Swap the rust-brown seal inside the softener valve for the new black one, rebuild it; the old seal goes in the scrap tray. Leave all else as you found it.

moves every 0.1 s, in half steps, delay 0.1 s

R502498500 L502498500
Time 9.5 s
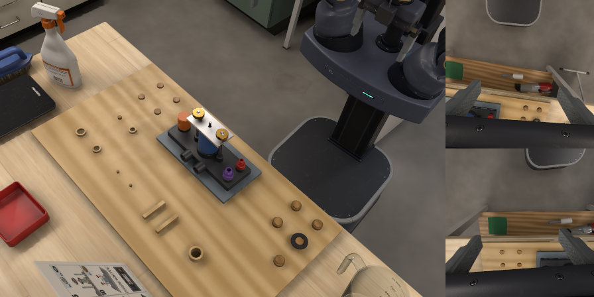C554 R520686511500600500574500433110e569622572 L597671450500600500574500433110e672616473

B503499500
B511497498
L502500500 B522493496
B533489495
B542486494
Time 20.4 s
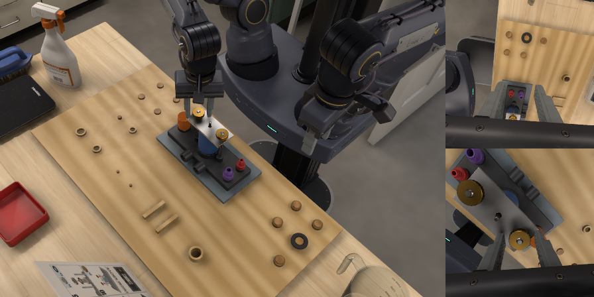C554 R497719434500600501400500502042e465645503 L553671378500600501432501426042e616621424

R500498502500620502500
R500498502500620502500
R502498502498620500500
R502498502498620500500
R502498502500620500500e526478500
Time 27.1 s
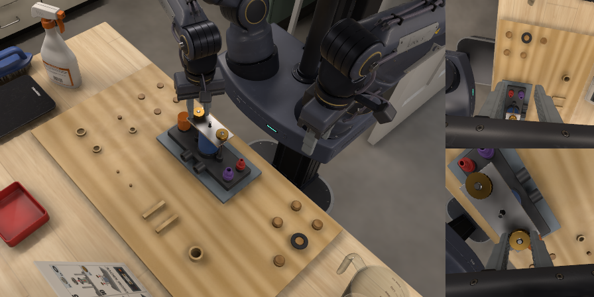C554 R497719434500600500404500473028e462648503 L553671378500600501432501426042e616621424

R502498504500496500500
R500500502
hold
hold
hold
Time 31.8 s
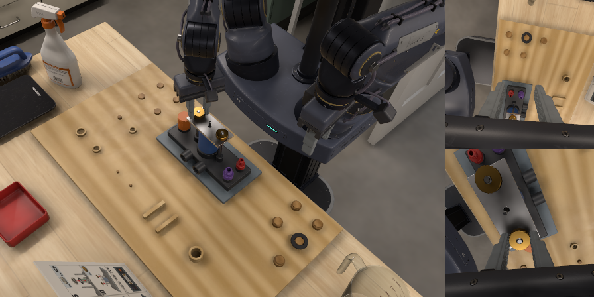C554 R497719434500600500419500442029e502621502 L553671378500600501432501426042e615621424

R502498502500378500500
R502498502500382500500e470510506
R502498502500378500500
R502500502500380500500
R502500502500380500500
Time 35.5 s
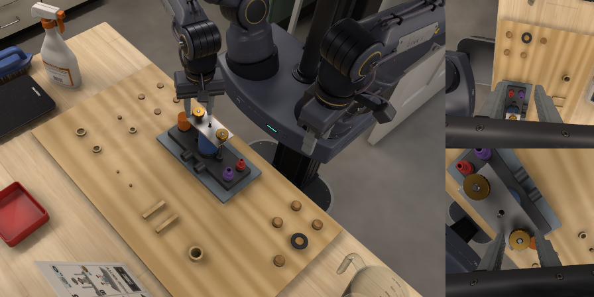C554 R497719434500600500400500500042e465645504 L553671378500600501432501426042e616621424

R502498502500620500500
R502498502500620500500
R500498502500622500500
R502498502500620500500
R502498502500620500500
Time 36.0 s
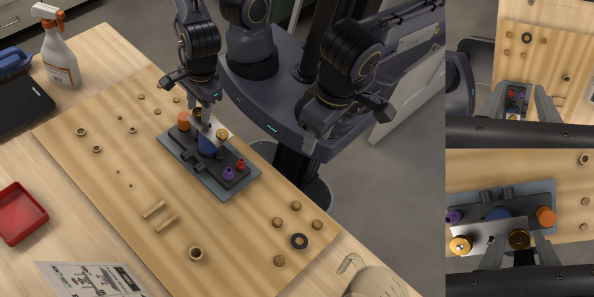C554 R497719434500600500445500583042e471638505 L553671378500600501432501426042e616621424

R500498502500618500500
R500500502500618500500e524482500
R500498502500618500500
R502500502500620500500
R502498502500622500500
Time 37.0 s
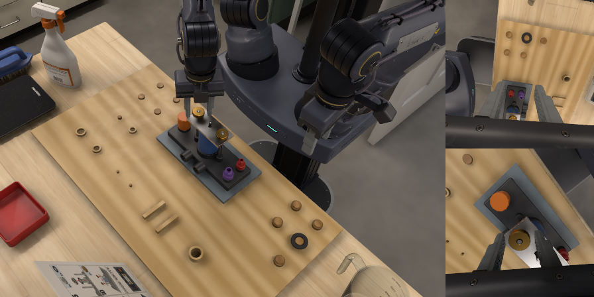C554 R497718434500600500600500501042e486627505 L553671378500600501432501426042e615621424

R502498502500618500500e518490498
R502498502500622500500
R500500502500620500500
R500500502500620500500
R500498502500620500500
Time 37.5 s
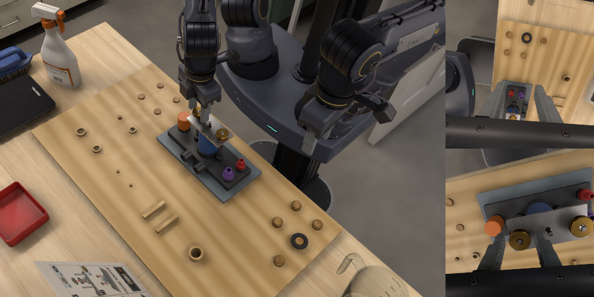C554 R497719434500600500539500408042e494624504 L553671378500600501432501426042e615621424

R502498502500618500500
R502498502498618500500
R500500502498620500500
R500498502500622500500
R500498502500620500500
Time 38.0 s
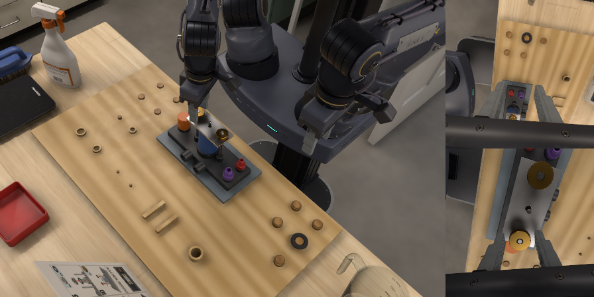C554 R497719434500600500447500415042e499622503 L553671378500600501432501426042e615621424

R502498502500618500500
R502500504500612500460e516496496
R500500502500578500460
R500500502500540500460
hold
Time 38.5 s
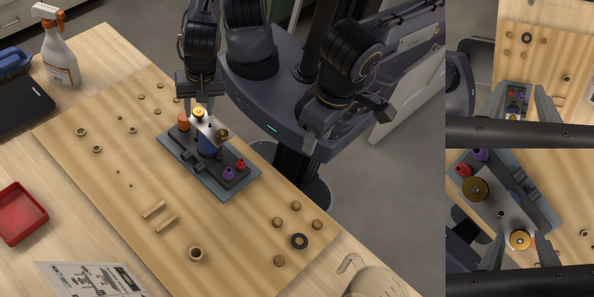C554 R497719434500600500401500487038e504621502 L553671378500600501432501426042e615621424

R502498502500504500470
hold
hold
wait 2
R502498502500452500500
R502498502500404500500
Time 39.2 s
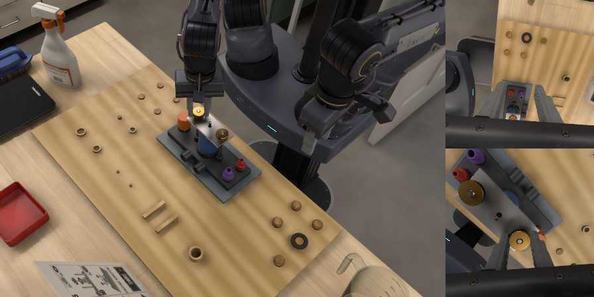C554 R497719434500600500401500488029e503621502 L553671378500600501432501426042e616621424

R502498502500382500500
R502498502500380500500
R502498502500378500500
R502498502498378500500
R502498502498382500500
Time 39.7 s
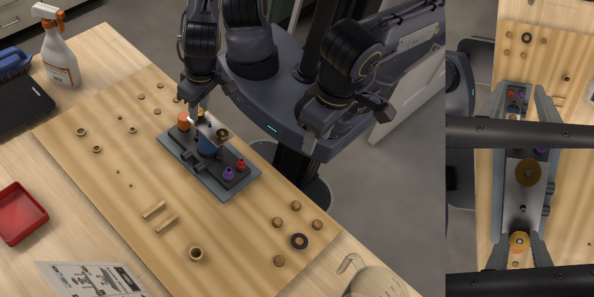C554 R497718434500600500452500413029e499622503 L553671378500600501432501426042e616621424

R502498502500380500500
R502498502500378500500
R502498502500382500500
R502498502500382500500e470514504
R502498502500382500500
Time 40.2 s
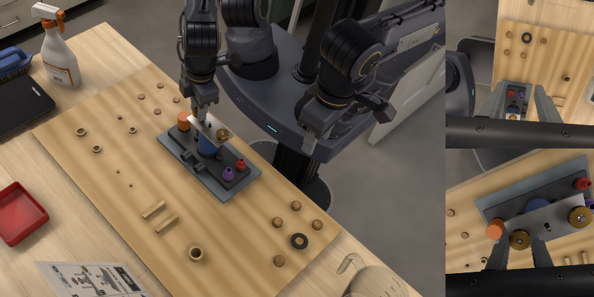C554 R497718434500600500562500421029e492625504 L553671378500600501432501426042e616621424

R502498502500380500500
R502498502500380500500
R502498502500378500500
R502498502500382500500
R502498502500382500500
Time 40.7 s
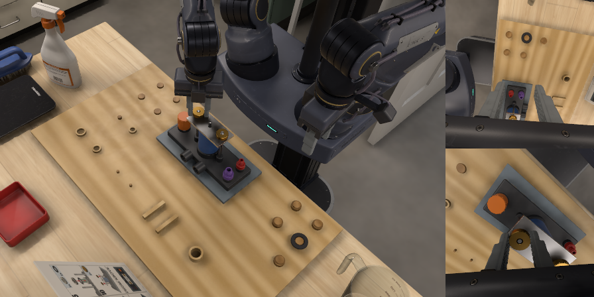C554 R497718434500600500600500507029e486627505 L553671378500600501432501426042e616621424

R502498502500378500500
R502498502500378500500e468520500
R502498502500378500500
R502498502500382500500
R502498502500382500500
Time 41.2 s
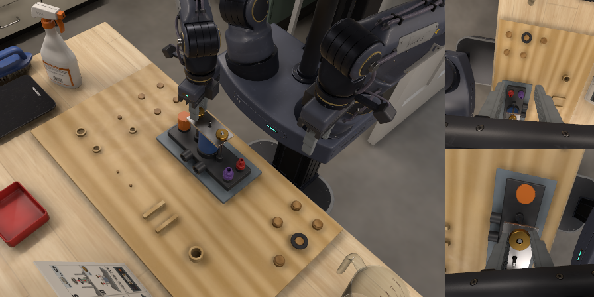C554 R497718434500600500531500595029e478633505 L553671378500600501432501426042e616621424

R502498502500382500500
R502498502500380500500e466528498
R502498502500378500500
R502498502500378500500
R502498502500382500500
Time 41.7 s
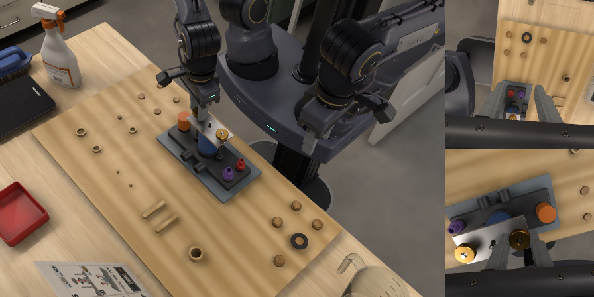C554 R497718434500600500432500573029e470639504 L553671378500600501432501426042e616621424

R502498502500380500500
R502496502500378500500e464538494
R502496504500386500500
R500496504500422500500
R500498502500460500500
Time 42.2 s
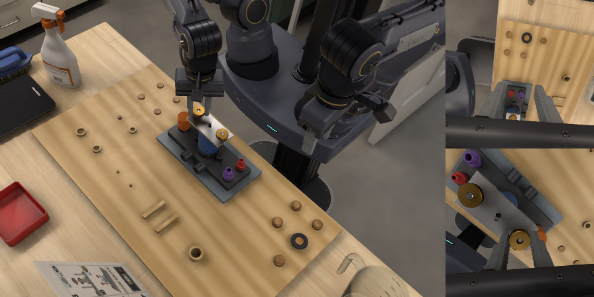C554 R497718434500600500402499479029e463647503 L553671378500600501432501426042e616620424

R502498502500486500500
hold
R500498502
hold
R500494502 L498502506498506500500
R500476502 L480518524500530500500
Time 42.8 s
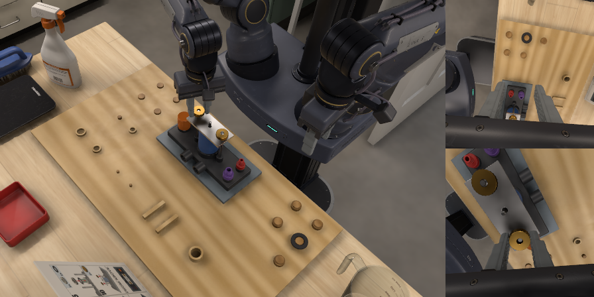C554 R497717434500600500405500469029e462648503 L553671378500600501432501426042e616621424

R496460504500506500500 L460536544500558500500
R472474508500534500500 L442552560500582500500
R444502512500564500500 L432562570500596502500
R422526516500586500500 L428566574500602502500
R416536518500594500500e496498534 L428566574500602502500
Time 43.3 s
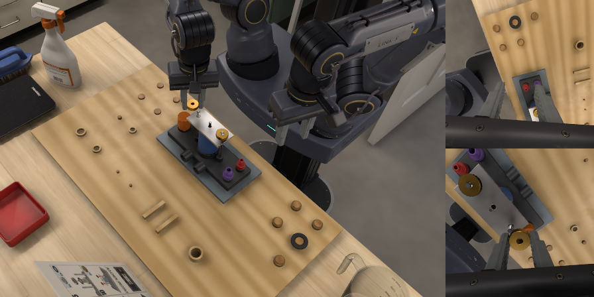C554 R490714435500600500400500498029e464644509 L540683391500600500402501480042e609619425

R414540518500598500500e496502530 L430566574500604500500e438490512
R416540518500596500500e496502524 L430566572500602500500e432492516
R416540518500596502500 L430564572500600502500
R416540518500596502500 L432564572500598502500
R416540518500596502500 L440558564500590502500
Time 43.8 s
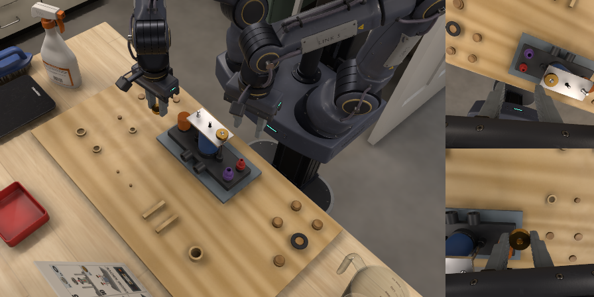C554 R469724439501600501428500570029e463645514 L523699408501600500419501559042e595617427

R416540518500596500500 L448548554502576502500
R418540516500594500500 L470526530502544502500
R416540516500596502500 L490508512500518502500
R420540516500592502500e484522494 L502498500
R426542514500586502500e480526494
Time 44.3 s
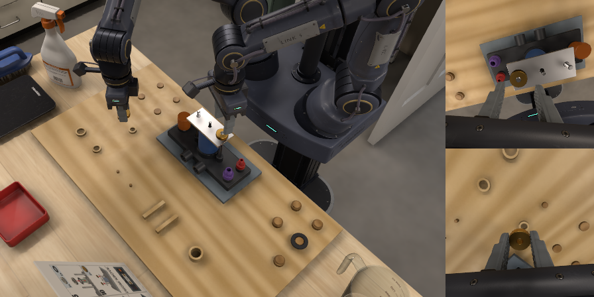C554 R445736444501600500516500599029e460648515 L512709419500600500462500592042e584618428

R446550512500564502500 L502498500500498500500
R468554508500538502500
R490548504500516500500
R498536500
R502526500
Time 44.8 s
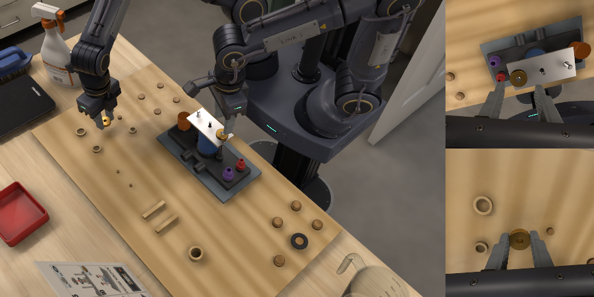C554 R434748446501600500554499584029e457653512 L512709419500600500461500592042e583618428

R502516500500500502518
R504508500
hold
hold
hold
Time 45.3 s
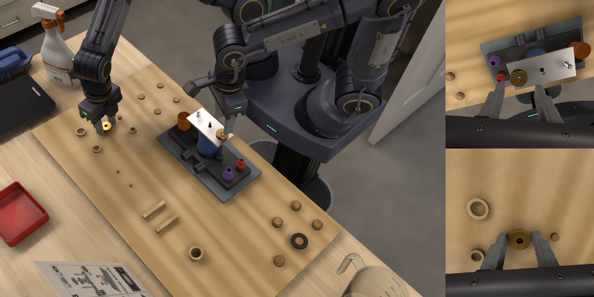C554 R435752446500600500554500584044e456655511 L512709419500600500461500592042e583618428

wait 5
L504500498
hold
hold
L502498500
hold
L502502500500502500500
L500516500500510500500
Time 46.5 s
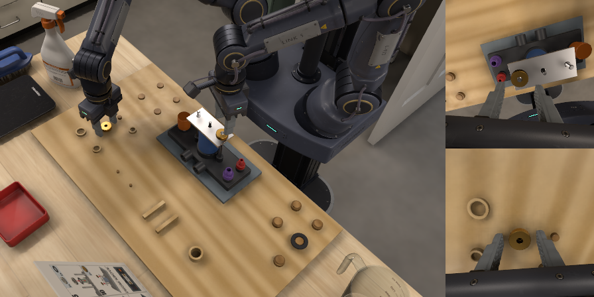C554 R435752446500600500554500584047e456655511 L513709419500600500461500592042e584618428

R502498500 L498530500500518500500
L500538500500514500500
L502540500
L502530500
L502518500500502500460
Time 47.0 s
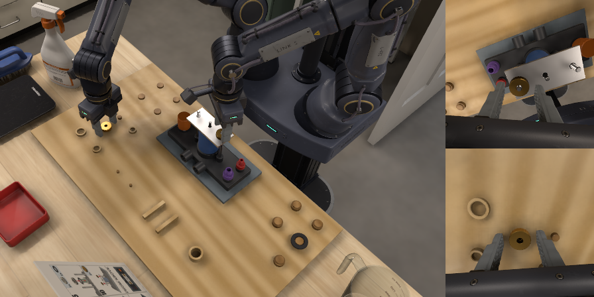C554 R434752446500600500554500584047e456655511 L512718418500600500469500595042e579619427

L502508500500502500460
L502502500500500502460
L502498500500498502464
hold
hold
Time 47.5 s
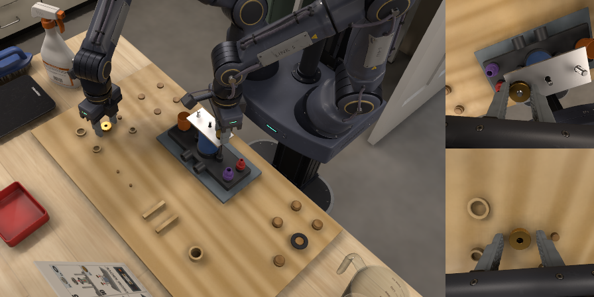C554 R435752446500600500554500584047e456655511 L512719418500600500470500595029e578619427

R504494500 L502498502502492500500
R504472500 L502498502502454500500
R506448502500502500504 L502498502500410500500
R512430506498506500500 L502498502500384500500
R522422510500510500510 L502498502500380500500
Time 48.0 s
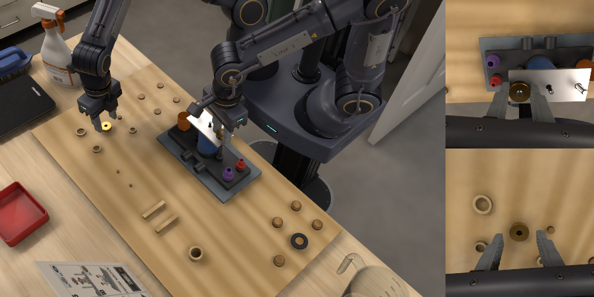C554 R436743446500600500555500583047e459650513 L512719418500600500426500567029e577619429

R530416514500514500500 L502498502500378500500
R538416516500518500506 L502498502500380500500
R542416520500520500500 L502498502500380500500e490498534
R544416520500520498506 L502498502500380500500
R538424518500518498500 L502498502500382500500
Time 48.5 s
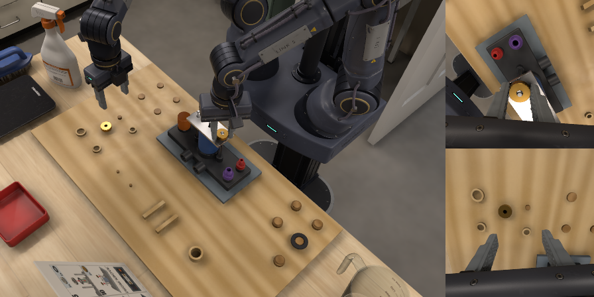C554 R445722451500600500568500574069e470637521 L512719418500600500406500466029e575618437

R534434516500516500500 L502498502500380500500e486500542
R522460510 L500498502500382500500
L500498502500378500500
L500498502500380500500e480506548
L500498502500378500500
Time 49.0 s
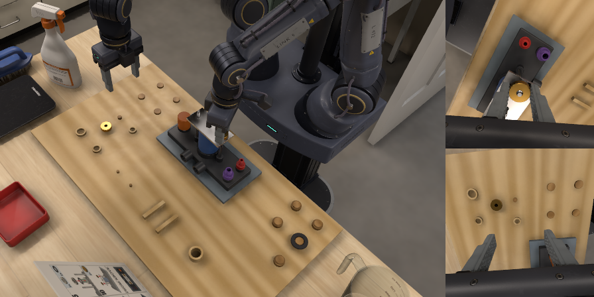C554 R449713453500600500573500569069e476633524 L512719418500600500485500401029e572619448

L500498502500380500500
L500498502500382500500e472514556
L500498500500380500500
R502500502500502500500 L500498500500380500500
L500498500498378500500e466528560
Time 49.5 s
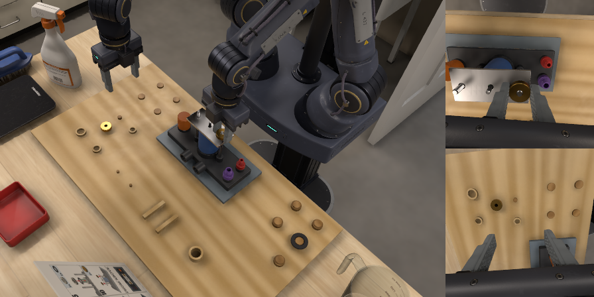C554 R449713453500600500573500568069e475633524 L512719418500600500579500439029e565622461

R502498500 L502498500498378500500
L502498500500382500500e462536560
L502498500500380500500
L502498500500378500500
L502498500500380498500
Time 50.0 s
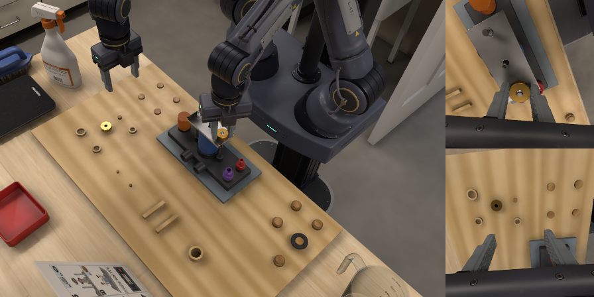C554 R449713453500600500573500568069e475633524 L512719418500600500591500542029e556632476

L502498500500382498500e458550546
L502498500500380500500
L502498500500382500500
L502498500500382500500e462554532
L504498502500382500500
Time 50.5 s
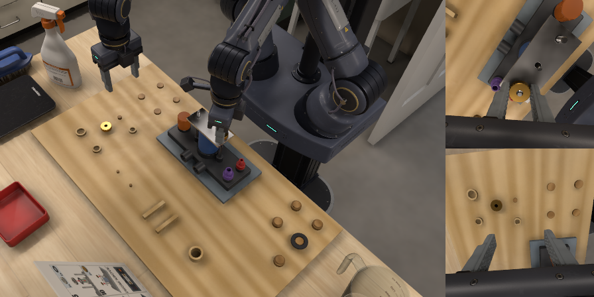C554 R449713453500600500573500568069e475633524 L512719418500600500507500600029e547644487

L504498502500388500514
L504498502500420500513
L502498502500460498500
hold
L504500500500496500500
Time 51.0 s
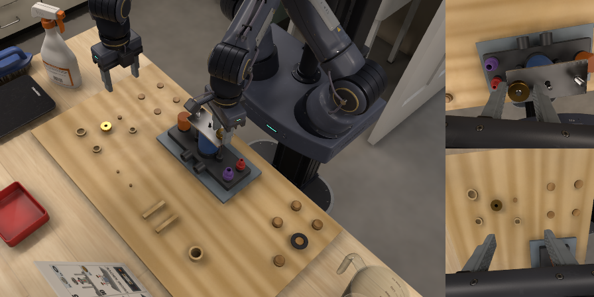C554 R449713453500600500573500568069e476633524 L512719419500600500450500587042e542652490

hold
hold
hold
hold
L504498500500548500500e508484494
L504498498500596500500
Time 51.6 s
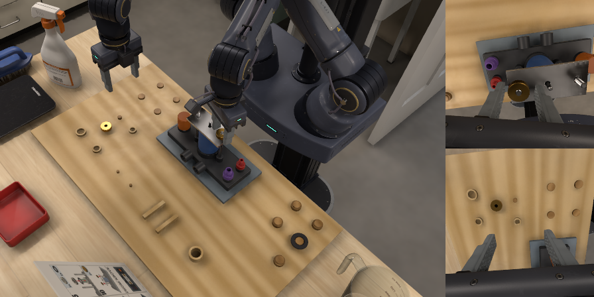C554 R449713453500600500573500568069e475633524 L512719418500600500460500592042e543651490

L504498500500620500500
L502498500500618500500e534450472
L502498500500618500500
L502498500500620500500
L504498500500622502500e536452460
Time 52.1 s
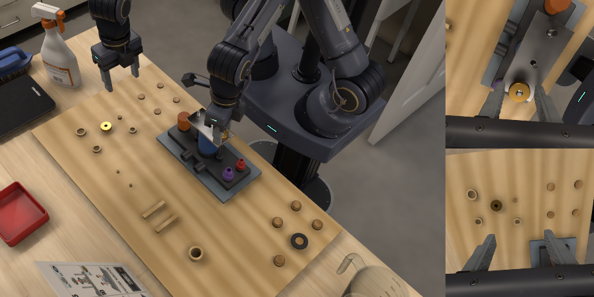C554 R449713453500600500573500568069e475633524 L512719418501600500561500580042e552637482

L504498500500622500500
L502500500500620500500
L502498500500618500500
L504498498500620500500e534464446
L504498500500618500500
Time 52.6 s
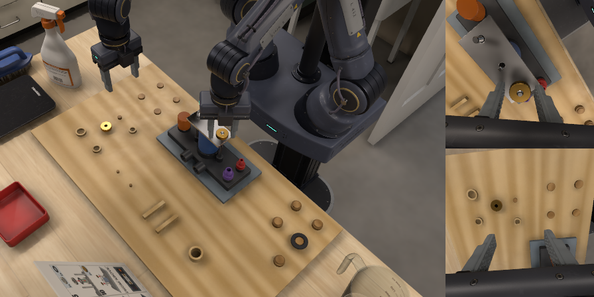C554 R449713453500600500573500568069e475633524 L512719418500600500599500483042e561626469

L502500500500618500500
L502498500500620500500e530476442
L502498500500618500500
L502498500500618500500
L504498500500618500500e522488446
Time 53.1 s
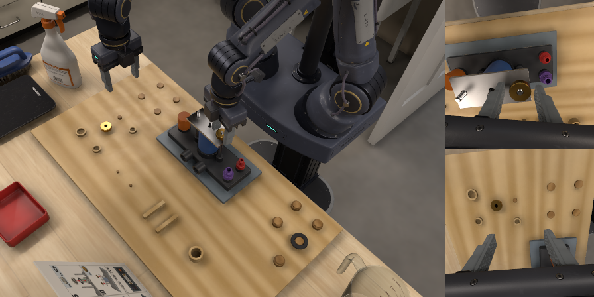C554 R449713453500600500573500568069e475633524 L512719418500600500542500409042e568621457

L504498500500618500500
L502500502500620500500
L502500500500620500500e514496454
L502498500500622500500
L504498500500618500500
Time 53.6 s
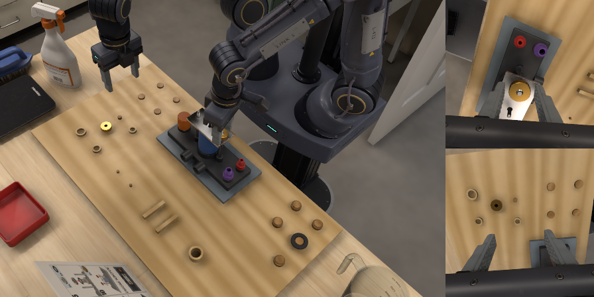C554 R449713453500600500573500568069e475633524 L512719418500600500433500426042e574618441

L504498500500620500500e510500464
L502500500500618500500
L502500502500622500500
L502498502500620500500
L504498500500620500500e508504472
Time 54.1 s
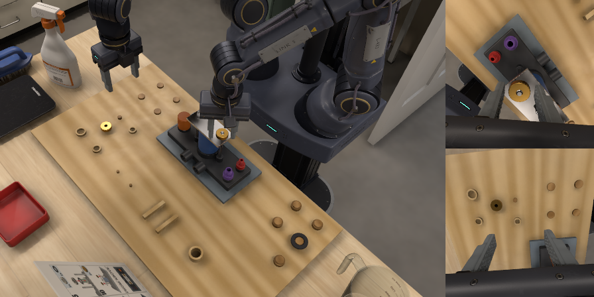C554 R449713453500600500573500568069e475633524 L512719418500600500401500513042e576618434

L502498500500620500500
L502500500500622500500
L502498500500612500460
L502498500500578500460
L502498502502540500460
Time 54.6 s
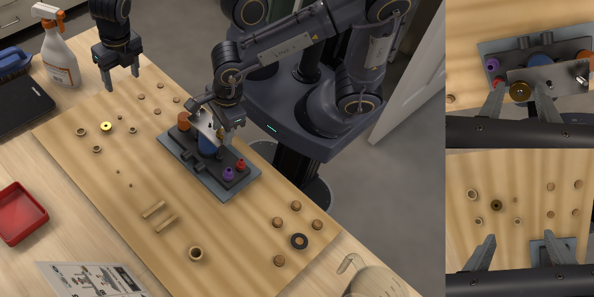C554 R449713453500600500573500568069e475633524 L512719418500600500464500593042e579619425

hold
L502500502500504500468
hold
hold
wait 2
L502500500500452500500e496496518
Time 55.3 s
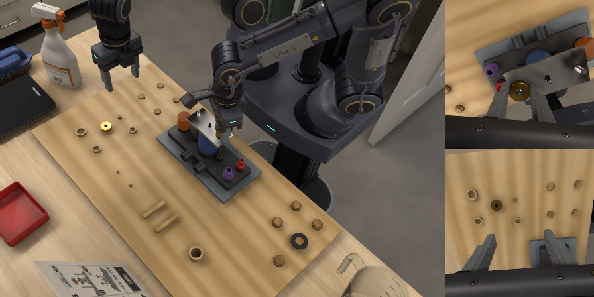C554 R449713453500600500573500568069e475633524 L512719418500600500470500596029e579620425

L502500500500404500500
L502500500500382500500
L502500500500380500500
L502500500500378500500e490496532
L502500500500380500500
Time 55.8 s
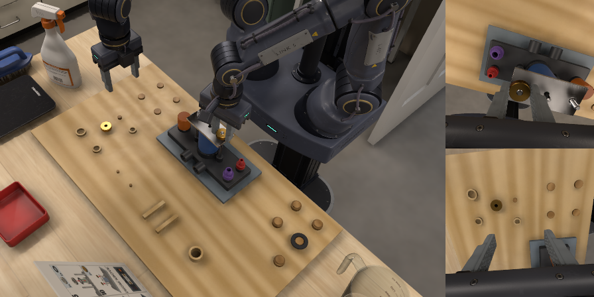C554 R449713453500600500573500568069e475633524 L512719418500600501408500540029e577619432

L502500500498380500500
L502500500498380500500
L502500500500382500500e486500538
L502500500500378500500
L502500500500378500500
